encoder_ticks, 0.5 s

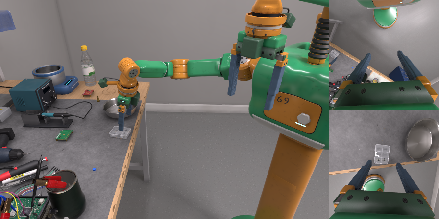R joints 52 68 -34 76 54 -105 -132, 350 -471 73, -1 -28 -96, -80 -57 18, 74. L joints 154 -12 -115 57 -19 101 -120, 274 -49 305, 0 0 -100, 0 100 0, 80. Torso joints 712. Camera 715 166 545, -57 -64 -51, -75 67 -1
2641,2819,1660,2912,2667,850,547,74,3801,1916,738,2694,1832,3197,686,80,712

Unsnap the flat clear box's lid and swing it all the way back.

2765,2666,1604,2523,2568,962,368,66,3803,1917,739,2697,1833,3196,687,80,712
